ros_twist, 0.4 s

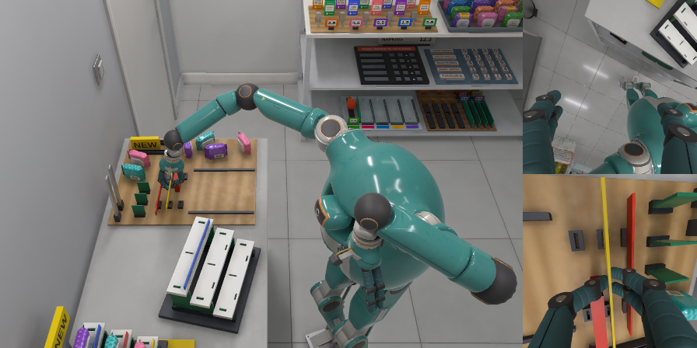R 522 -544 68, 18 -7 -98, 90 -40 20, 0, tips 0 -8 144, 12 6 146, -12 7 146. L 279 323 522, 0 0 -100, 0 -100 0, 126, tips 0 75 145, 12 -74 147, -12 -74 147. Base. Camera 721 831 1543, -26 -63 -73, -92 40 -1

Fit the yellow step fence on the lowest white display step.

right_twist: {linear: {x: 0.003, y: 0.042, z: 0.139}, angular: {x: 0.00, y: -0.01, z: -0.04}}
right_gripper: {position: 0.000}
right_thumb: {thumb_x: 0.000, thumb_y: 0.000, thumb_z: 0.000}
right_index: {index_x: 0.000, index_y: 0.000, index_z: 0.000}
right_middle: {middle_x: 0.000, middle_y: 0.000, middle_z: 0.000}
left_twist: {linear: {x: 0.000, y: 0.000, z: 0.000}, angular: {x: 0.00, y: 0.00, z: 0.00}}
left_gripper: {position: 0.126}
left_thumb: {thumb_x: 0.000, thumb_y: 0.000, thumb_z: 0.000}
left_index: {index_x: 0.000, index_y: 0.000, index_z: 0.000}
left_middle: {middle_x: 0.000, middle_y: 0.000, middle_z: 0.000}
cmd_vel: {linear: {x: 0.000, y: 0.000}, angular: {z: 0.000}}
